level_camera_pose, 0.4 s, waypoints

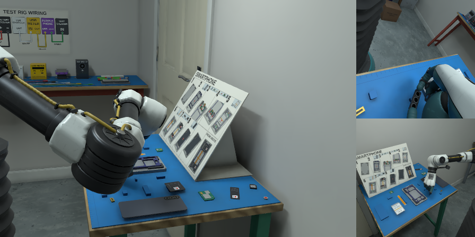R -157 449 927, 0 100 -1, -83 0 56, 21, tips 17 21 107, 17 70 108, 6 45 63, -10 41 57, -22 42 52. Base. Camera 480, 1 28 96, 100 -4 0
R461612482500600499417500556021t500500500i500500500m500500500r500500500l500500500 B500500500

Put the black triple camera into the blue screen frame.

R466610493496600498463500593006t500506498i501492497
